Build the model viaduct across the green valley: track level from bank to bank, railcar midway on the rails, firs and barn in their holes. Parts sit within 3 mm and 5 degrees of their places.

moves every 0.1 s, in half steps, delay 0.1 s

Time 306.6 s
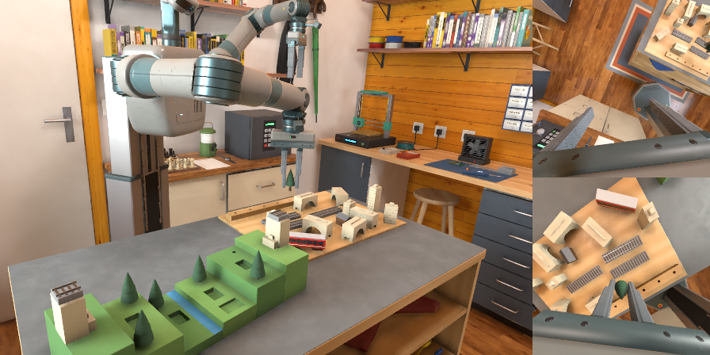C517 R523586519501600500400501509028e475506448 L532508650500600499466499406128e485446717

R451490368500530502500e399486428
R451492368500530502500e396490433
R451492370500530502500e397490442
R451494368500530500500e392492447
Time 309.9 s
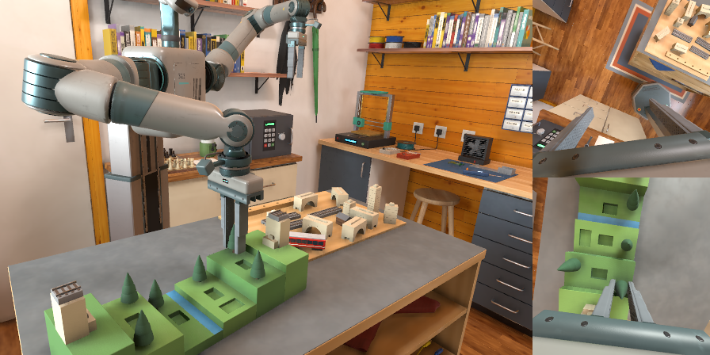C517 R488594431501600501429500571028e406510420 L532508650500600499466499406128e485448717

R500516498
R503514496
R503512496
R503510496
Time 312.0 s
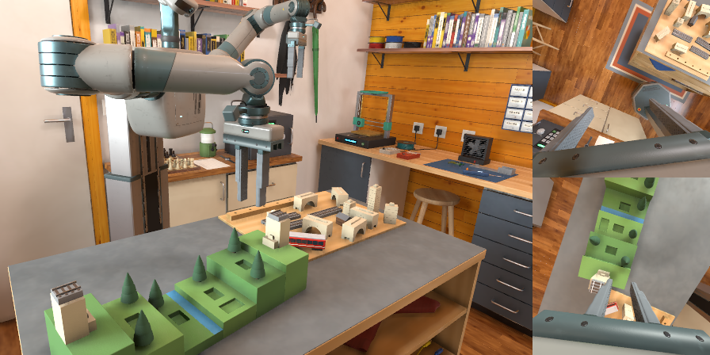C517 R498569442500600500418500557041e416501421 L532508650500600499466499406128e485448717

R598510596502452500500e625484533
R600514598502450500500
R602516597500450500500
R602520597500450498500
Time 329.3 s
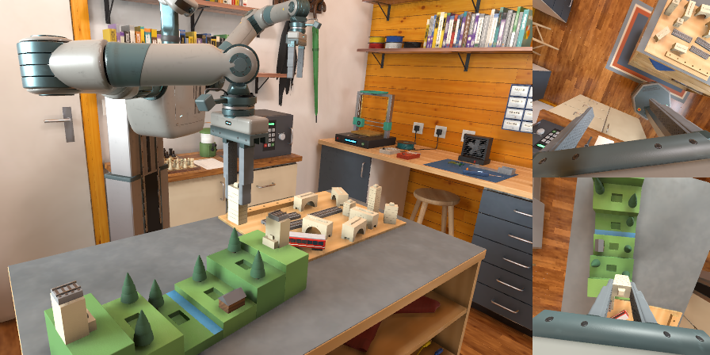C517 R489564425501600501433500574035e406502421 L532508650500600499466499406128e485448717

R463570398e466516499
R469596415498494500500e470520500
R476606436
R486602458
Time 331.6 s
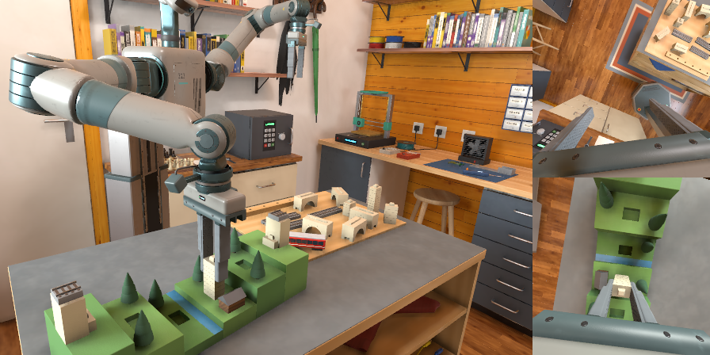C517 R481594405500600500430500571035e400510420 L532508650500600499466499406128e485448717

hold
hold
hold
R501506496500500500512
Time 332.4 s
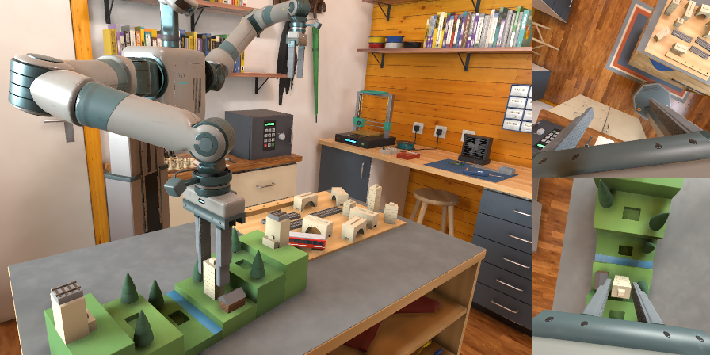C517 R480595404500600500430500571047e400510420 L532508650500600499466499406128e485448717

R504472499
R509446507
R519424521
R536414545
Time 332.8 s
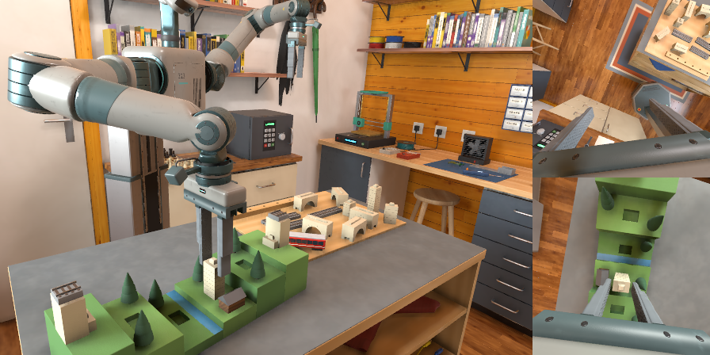C517 R481591405501600500430500571047e400509420 L532508650500600499466499406128e485448717

R555416568e536470501
R569430588e556468502
R578444597e564466505
R581462604
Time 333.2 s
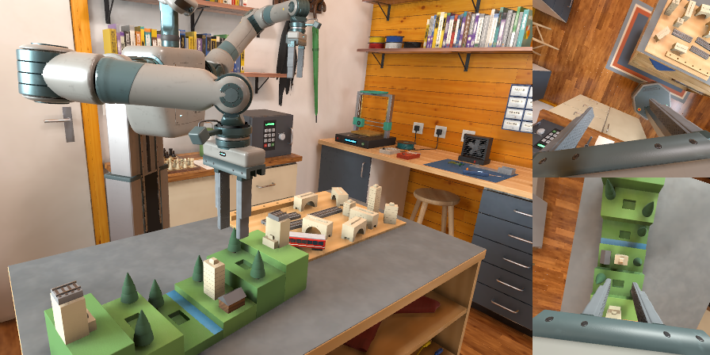C517 R490575417501600500430501571047e405505420 L532508650500600499466499406128e485448717

R582476606
R584486610
R586494611
R586502611
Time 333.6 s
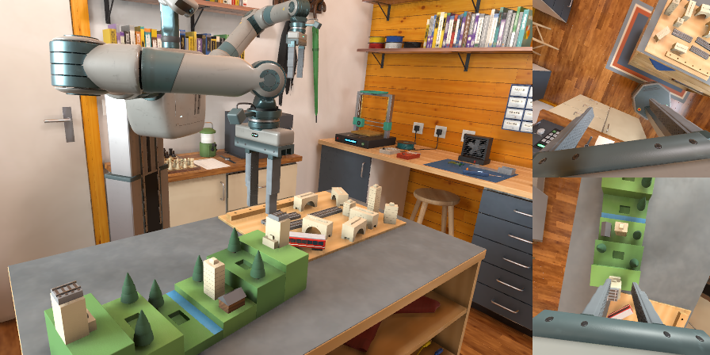C517 R502570433500600500430501571047e418501422 L532508650500600499465499406128e485448717

R586504611e603482528
R586508611
R586508613
R586510611
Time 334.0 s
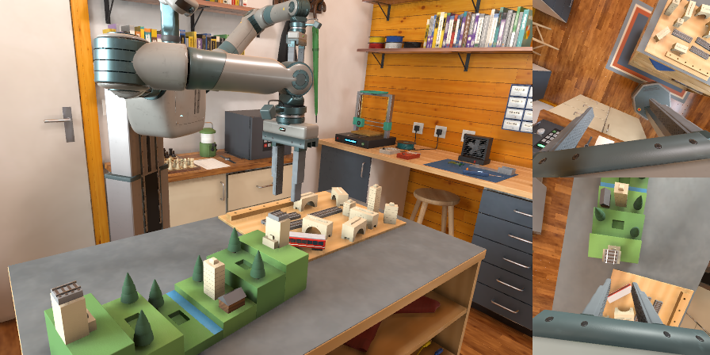C517 R518570455500600500430500571047e436499426 L532508650500600499466499406128e485448717

R586512611
R586514611e615492562
R586516611e612492568
R586518611
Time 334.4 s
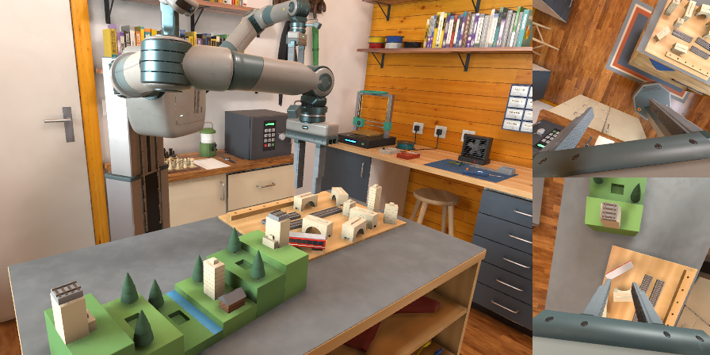C517 R531572471500600500430500571047e454499434 L532508650500600499466499406128e485447717

R586520611
R586522611
R586526611
R586530609
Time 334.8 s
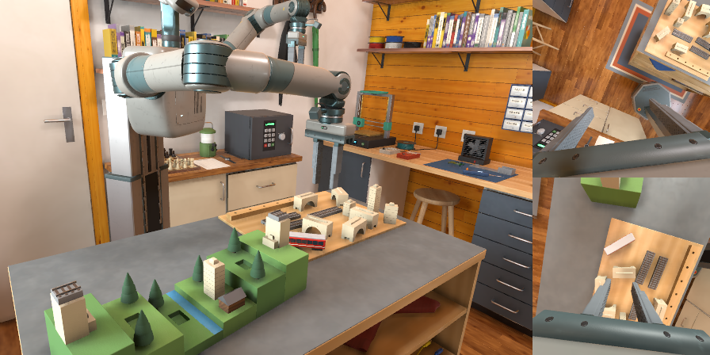C517 R547575493500600500430500571047e472500447 L532508650500600499466499406128e485447717

R584534608
R582540608
R582544606
R579552602e578528622
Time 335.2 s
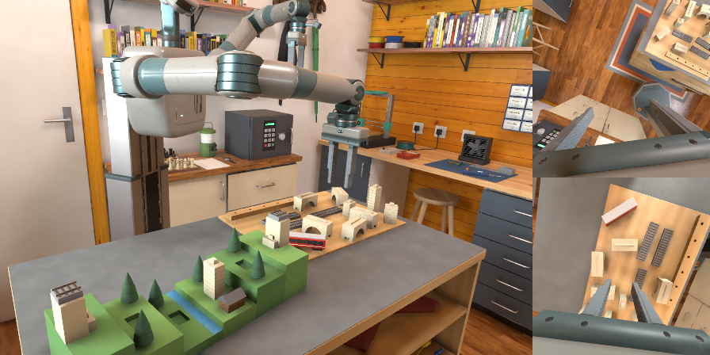C517 R559579509500600500430500571047e488503463 L532508650500600499466499406128e485447717

R574560595e570530623
R562566579
R548568559
R530560534500502498500
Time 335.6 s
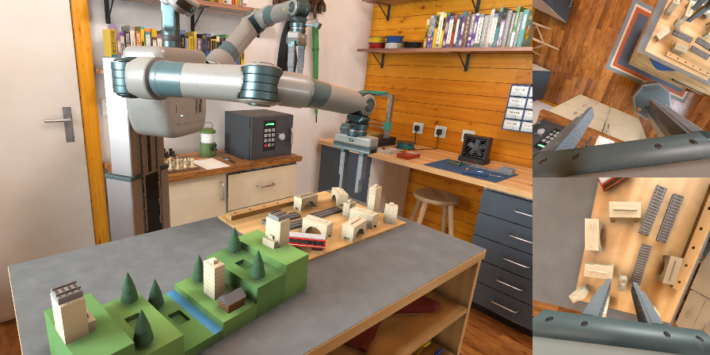C517 R573590527500600500430500571047e499509482 L532508651500600499466499406128e485447717

R516546514
R508528503
hold
hold
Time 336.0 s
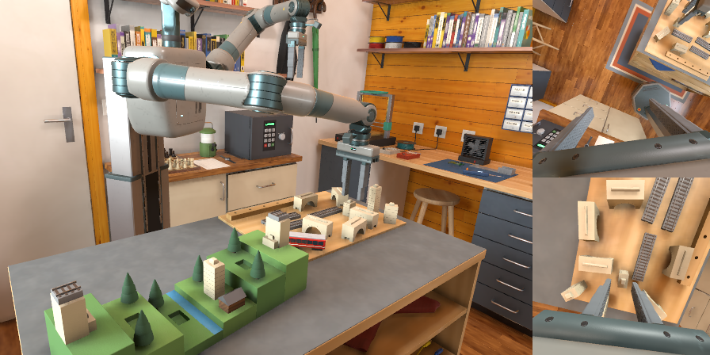C517 R576597531500600500431500572047e502514488 L532508650500600499466499406128e485447717

hold
R500506500500500500487
R500510502
R500522502500500502500
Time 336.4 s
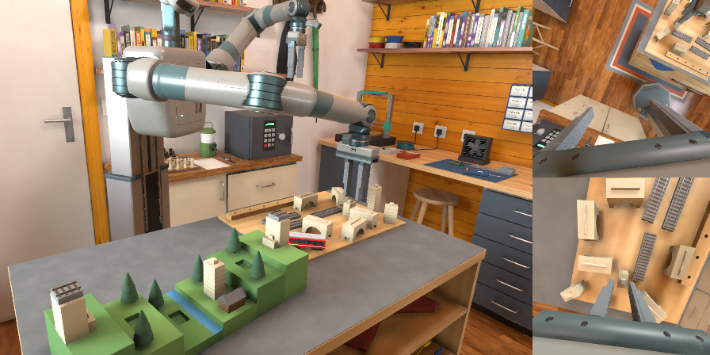C517 R576597531501600500431500572034e502515489 L532508650500600499466499406128e485447717

R500534500
R500548498
R501554496
R500552498
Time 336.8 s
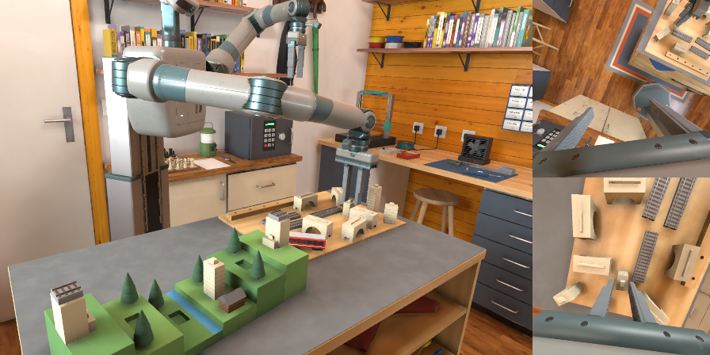C517 R576601532500600500430500572034e503517490 L532508650500600499466499406128e485447717

R500540498
R502526498
hold
hold
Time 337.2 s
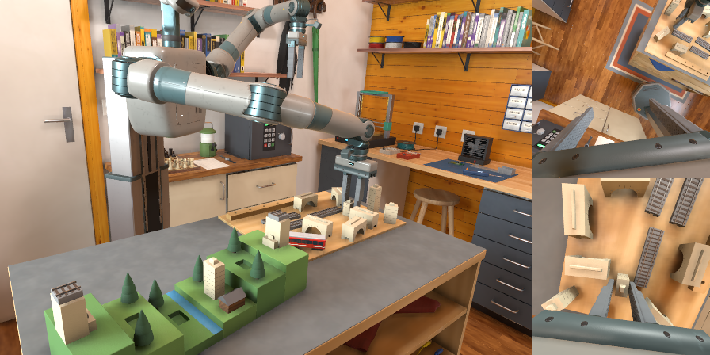C517 R575609532500600500430500572034e503522491 L532508650500600499466499406128e485447717

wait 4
R500500498
hold
hold
hold
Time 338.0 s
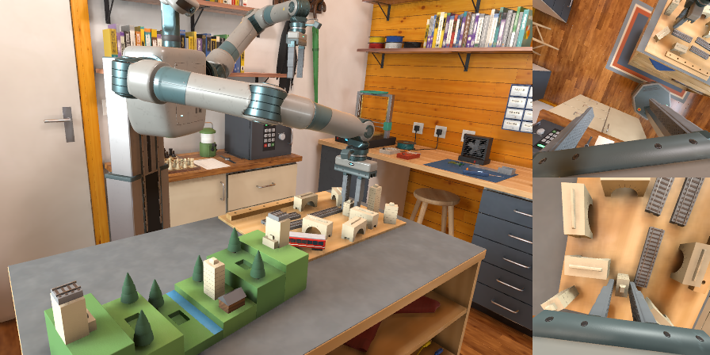C517 R575608532500600500430500572034e503522491 L532508650500600499466499406128e485447717

hold
R500504498500500500466
hold
hold
hold
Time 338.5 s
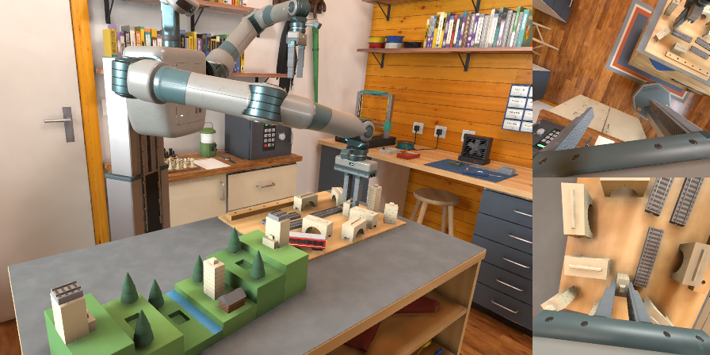C517 R575608532500600500430500572023e503522491 L532508650500600499466499406128e485447717

R501496496
R501482496500498500500
R497456490500496500500
R489430480500492500500
R475410462500486500500
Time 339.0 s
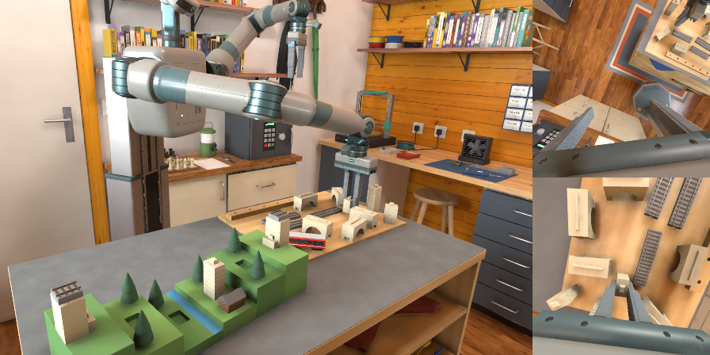C517 R575604531500600499429501571023e502520490 L532508650500600499466499406128e485447717

R461402444500478500500
R447406426502472502500
R439416413502466502500
R432426404502464502500
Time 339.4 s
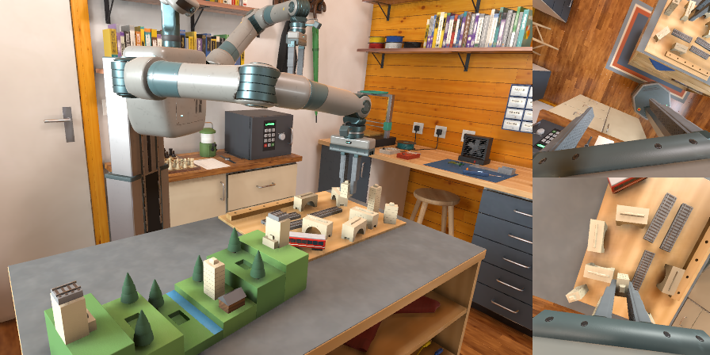C517 R570590524501600499423501563023e498510478 L532508650500600499466499406128e485447717

R429436398500460502500
R425444395500458502500
R424450393500458502500
R424456391500458502500
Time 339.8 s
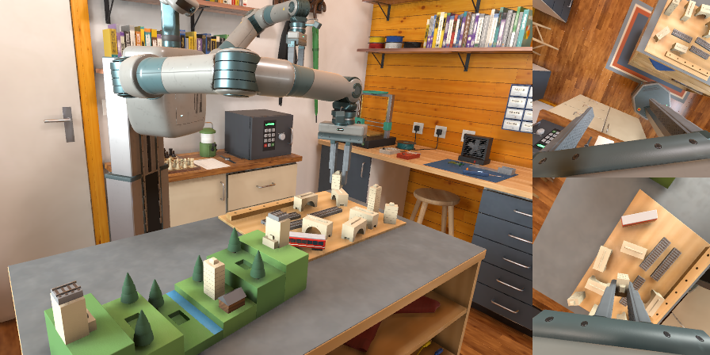C517 R556577506501600499409501542023e486502461 L532508650500600499466499406128e485447717

R422462390502456502500e418470422
R422468388502456502500
R421470386500456502500
R421474386500456502500
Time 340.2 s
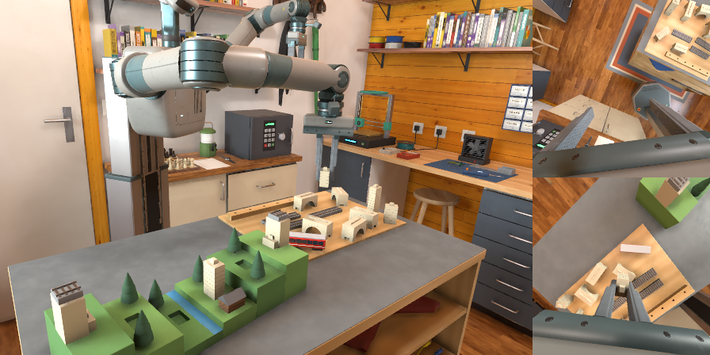C517 R543570488501600500402501518023e471498446 L532508650500600499466499406128e485447717

R421476386500454502500
R421480386500454502500
R421484386500454502500
R421488386500456502500e403496455
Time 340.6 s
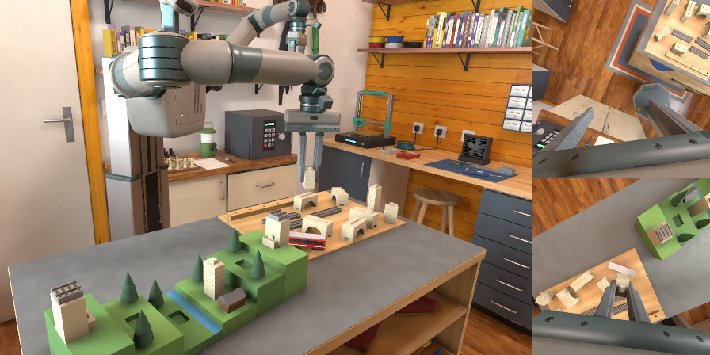C517 R530565469501600500400501491023e454497434 L532508650500600499466499406128e485448717

R421490386500456502500e404494461
R421494386500456500500
R421496386500454500500
R421500386500454500500
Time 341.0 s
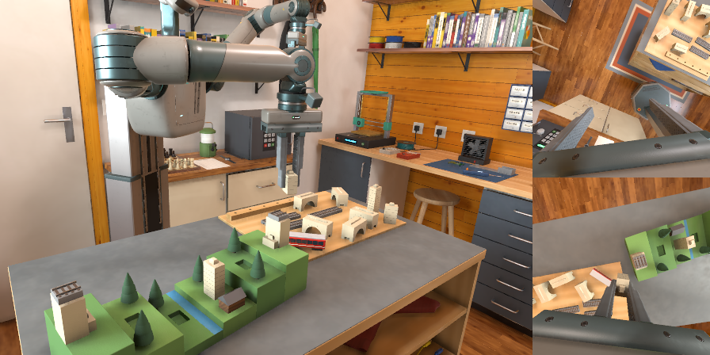C517 R516563450501600500406501465023e436498426 L532508650500600499466499406128e485448717

R422504388500456502500
R426522393498458502500
R431546400498462502500
R441574411498466500500e435526489
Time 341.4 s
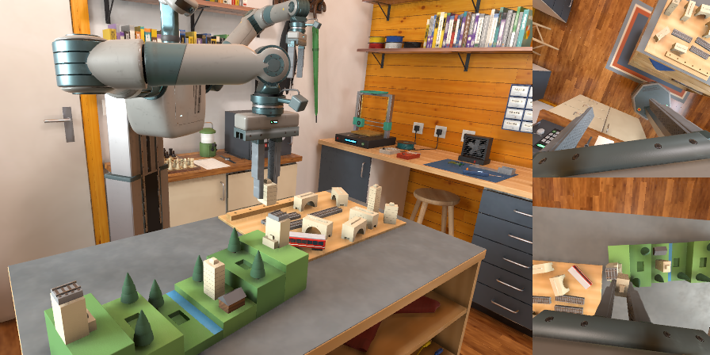C517 R502564432500600500418501443023e420501422 L532508650500600499466499406128e485448717

R453598429500472500500e448528493
R467610449500480500500e466528495
R480608467500488500500e482528498
R491588481e490522499
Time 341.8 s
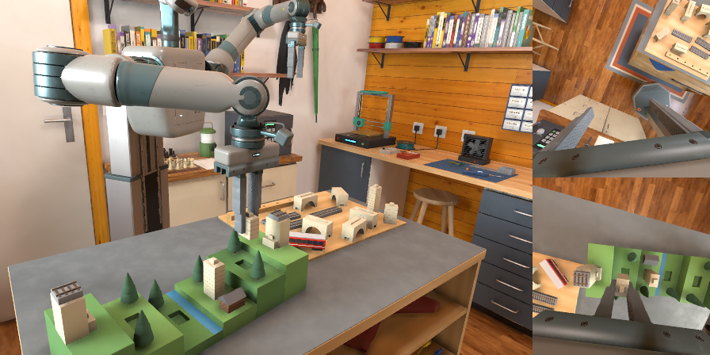C517 R494580421500600501428500431023e411506421 L532508650500600499466499406128e485448717

R497564492e496514499
R499540496
hold
hold
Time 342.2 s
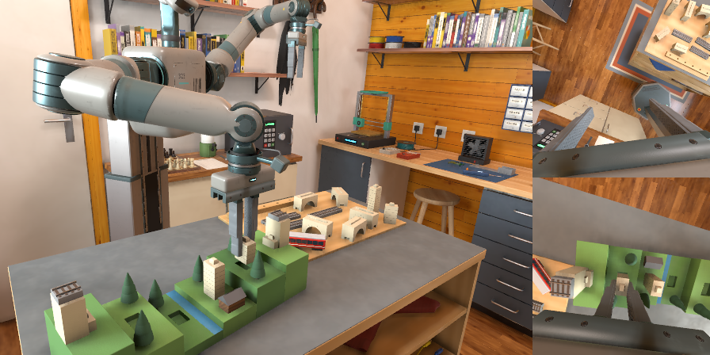C517 R494589420500600500429500430023e410509421 L532508650500600499466499406128e485448717

hold
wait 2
R502506498498500500500
R502508498496500497500
R500510498495500495500
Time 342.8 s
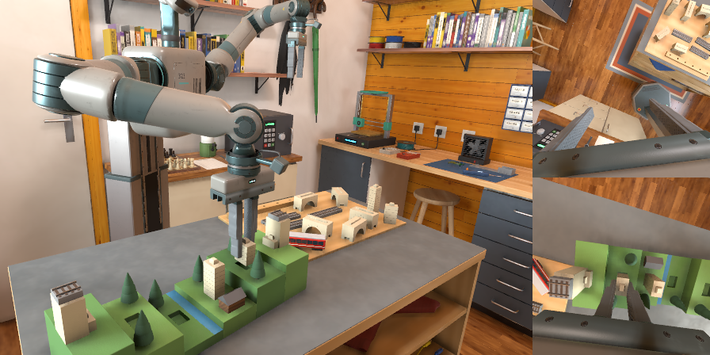C517 R494590420500600500429500430023e410509421 L532508650500600499466499406128e485448717

R500510498495500495500
R500512498497500495500
R502514498
R502516498
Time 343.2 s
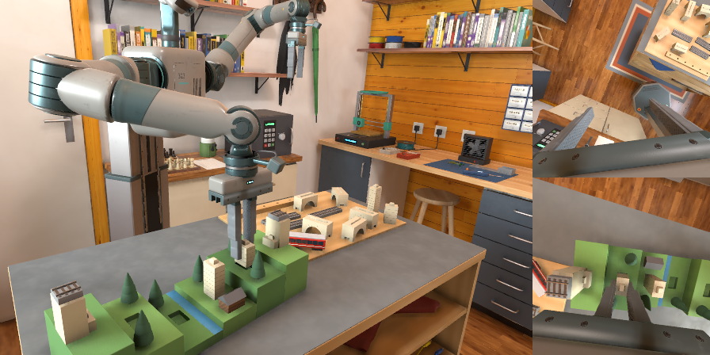C517 R493592420503600497429500430023e409510420 L532508650500600499466499406128e485448717

R503516496
R503516496
R503516496
R500516498
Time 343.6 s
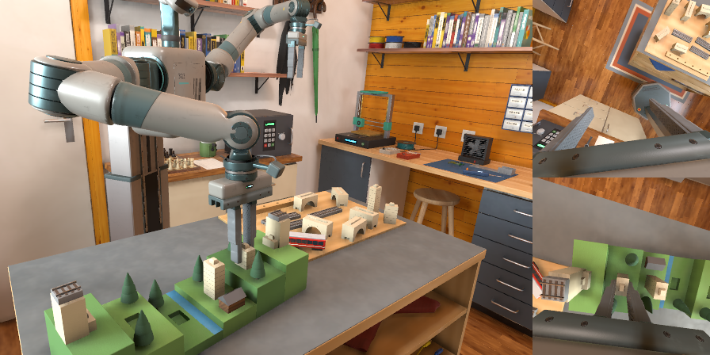C517 R494594420503600497429500430023e409511420 L532508650500600499466499406128e485448717

hold
R500510498
hold
hold
R503506496500500500522
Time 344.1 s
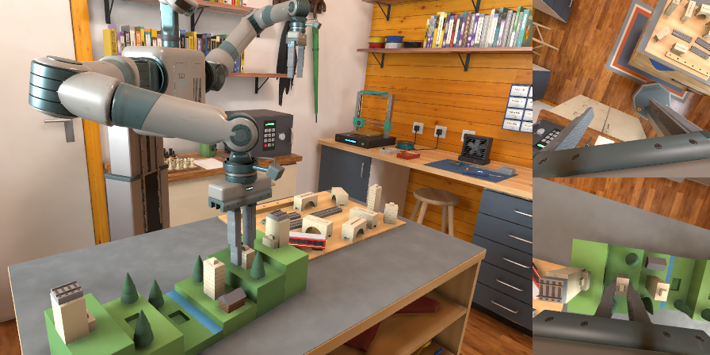C517 R493595420504600497429500430023e409511420 L532508651500600499466499406128e485448717

R503504496
hold
R500498498
R500486498
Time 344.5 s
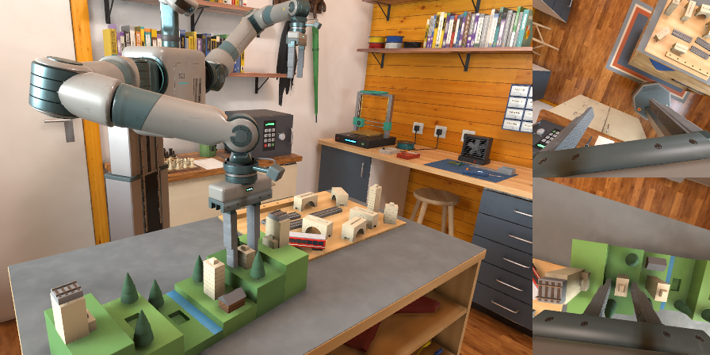C517 R494595420504600496429500430045e409511420 L532508650500600499466499406128e485448717

R500470498
R504438501
R509410505
R524390519
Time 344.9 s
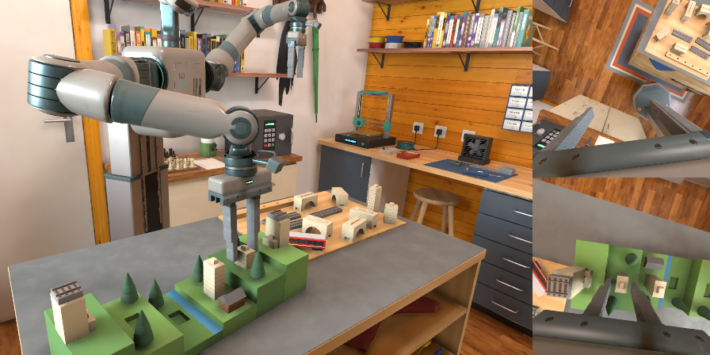C517 R493592420504600496429500430045e408510420 L532508650500600499466499406128e485448717

R537386537498500500500e528454504
R556402560496500497500
R572424576496500497500
R585456590496500497500
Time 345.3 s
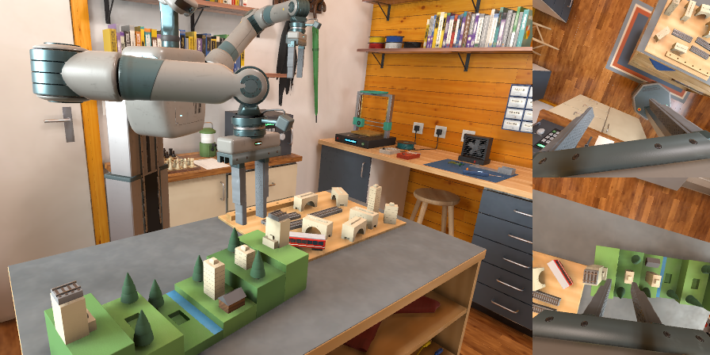C517 R497573424505600496429500430045e412504421 L532508650500600499466499406128e485448717

R592480597495500495500
R595496602495500495500
R597502604495502495500
R597504606495502493500e614482538
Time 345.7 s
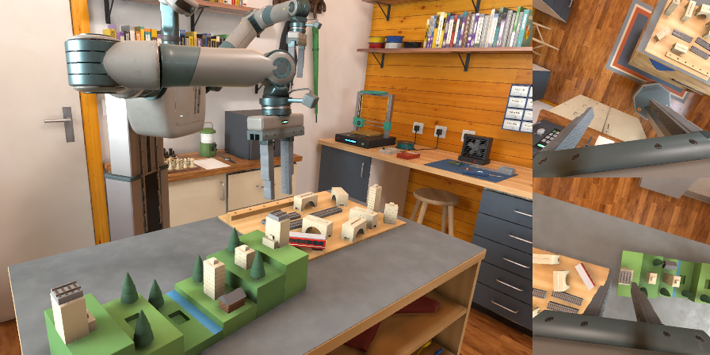C517 R511565440507599492429499430045e427500424 L532508650500600499466499406128e485448717

R597504606e613480544
R597504606495500493500
R599502606495500493500
R599502606495500493500
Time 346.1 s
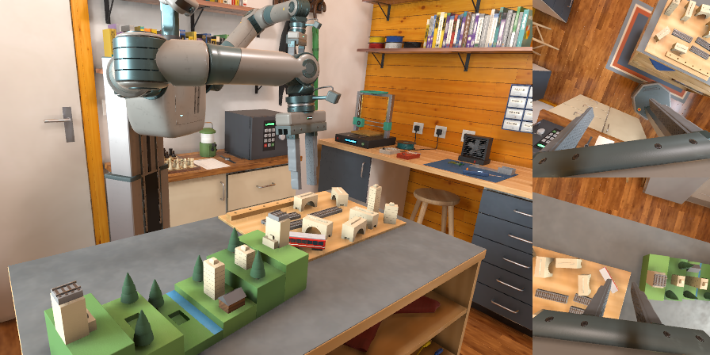C517 R530565460510599489428499431045e446498430 L532508650500600499466499406128e485447717

R599502604495500493500
R597504606495500493500
R597504606495500493500e611484590
R597502606495500493500e606486595
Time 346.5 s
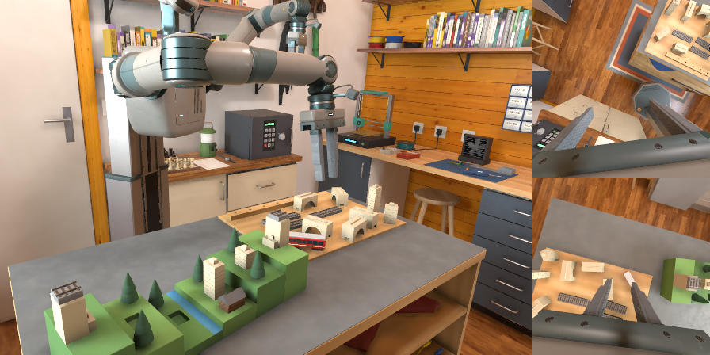C517 R546565478513598485428499431045e465497441 L532508650500600499466499406128e485447717

R597500604495500493500
R597502604495500493500
R597504606495500493500
R599506606495502493500
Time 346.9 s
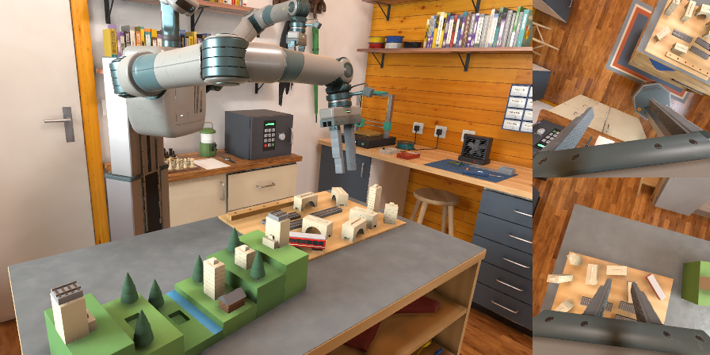C517 R562565496516597482428499431045e482496457 L532508650500600499466499406128e485447717

R599510604495502493500
R597520604495500493500
R593532602495500493500
R590546597495500493500
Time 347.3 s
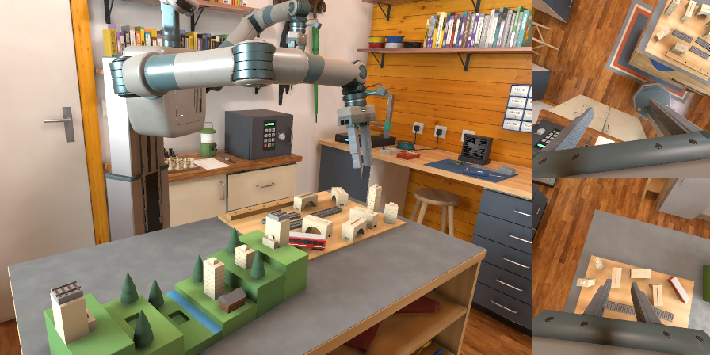C517 R579566514519596479427499432045e497497478 L532508650500600499466499406128e485447717

R585560590495500493500
R569572572495500493500
R551576553
R530566528
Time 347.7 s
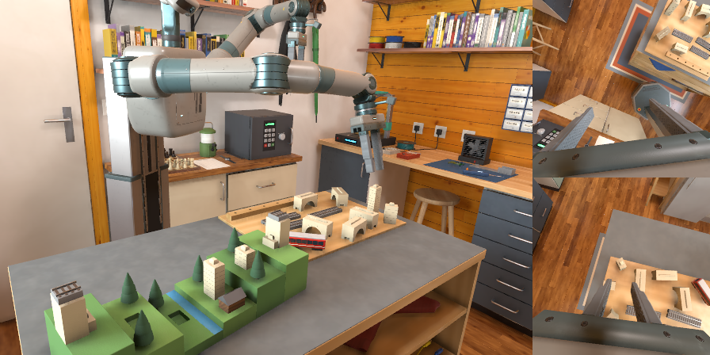C517 R591573529521595476427499432045e506504500 L532508650500600499466499406128e485447717

R517550510
R506530499
hold
hold
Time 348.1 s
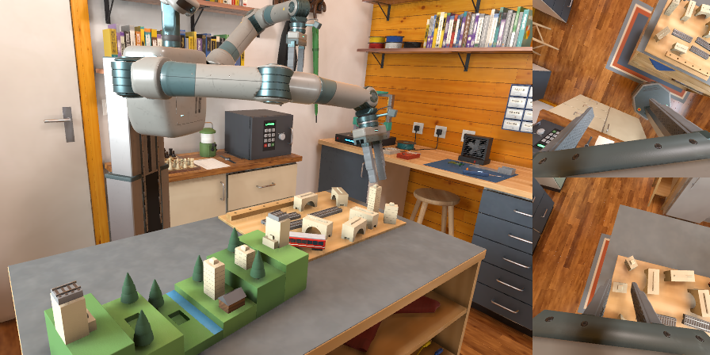C517 R596583535522594475427499432045e508510508 L532508650500600499466499406128e485447717

hold
R502514500500500498503
R504524501501498496500
R502538500
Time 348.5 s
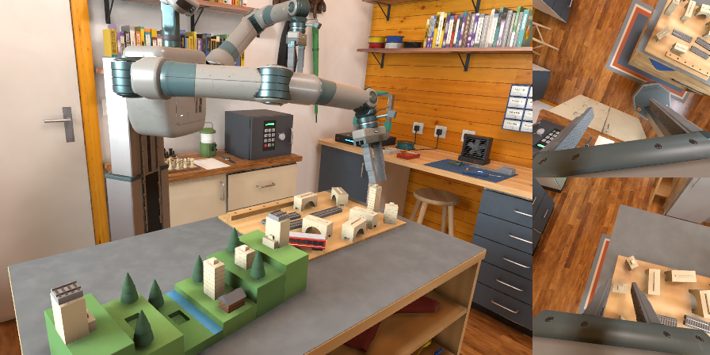C517 R597584535523594475427500432048e508510508 L532508650500600499466499406128e485447717

R502546498
R500550498
R500550498
R500542498
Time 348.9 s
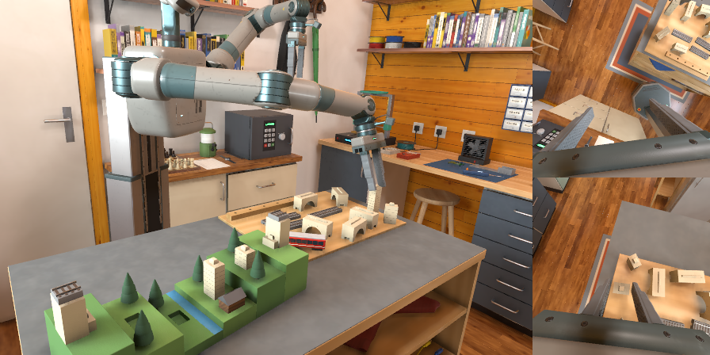C517 R597590535525594475427501431048e508514508 L532508650500600499466499406128e485447717

R500532498
hold
hold
hold
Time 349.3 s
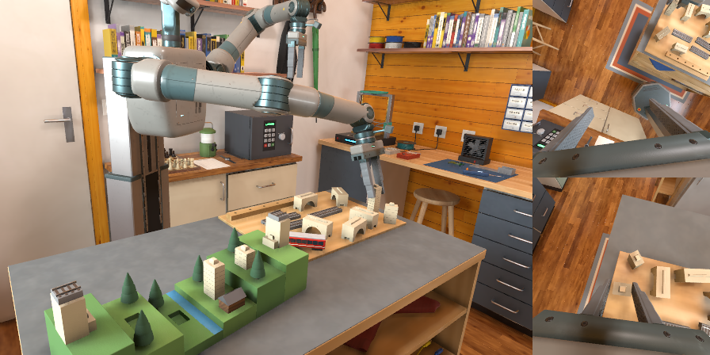C517 R597596535525594475427501431048e508517508 L532508650500600499466499406128e485447717

hold
R503504496500500500460
R503504496500500500460
R500504498500500500464
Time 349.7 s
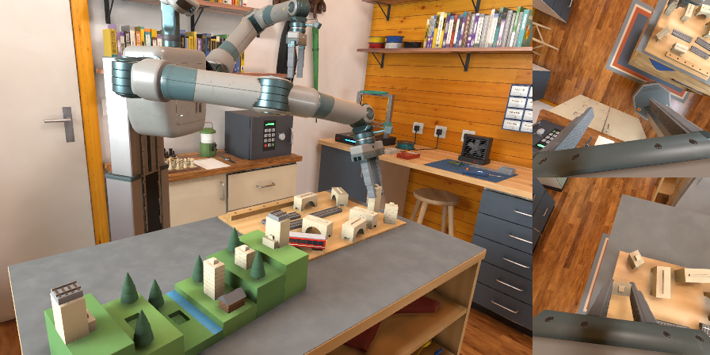C517 R597596535525594475427501431035e508517508 L532508650500600499466499406128e485447717

R500504498
R500496498
R500482498
R495458491500502500500
R487430480500506500500
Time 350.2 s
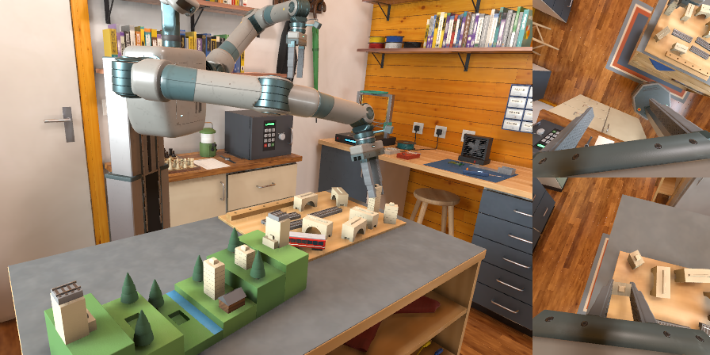C517 R597595535525594475427501431035e508517508 L532508650500600499466499406128e485447717

R471410462500512500500
R452404439502518502500
R434412422502522502500
R424422409502526502500
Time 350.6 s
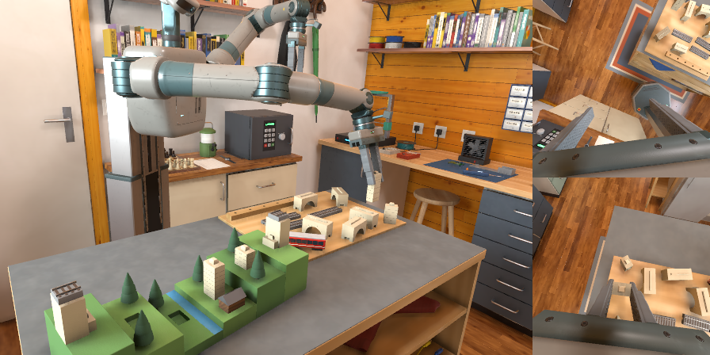C517 R594584532524593474425501434035e506508500 L532508651500600499466499406128e485447717

R416434402500528502500
R411444397500530502500
R410452393500532502500
R408458393500532502500
